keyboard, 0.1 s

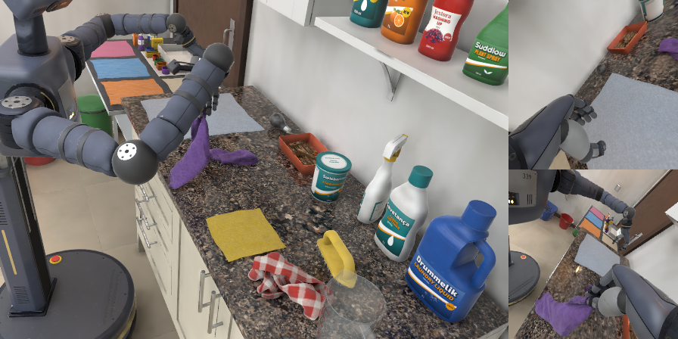R -88 536 1040, 1 100 1, -31 -1 95, 0, tips 14 43 124, 22 52 126, 2 49 126, -13 47 122, -28 49 110. L -126 642 1541, 0 100 0, -100 0 -6, 45, tips 15 -17 124, 21 -76 125, 4 -77 125, -13 -77 122, -28 -78 109. Base. Camera 1509, 7 56 82, 99 -12 0

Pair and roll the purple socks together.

R> d4 r10 s13 L> x1
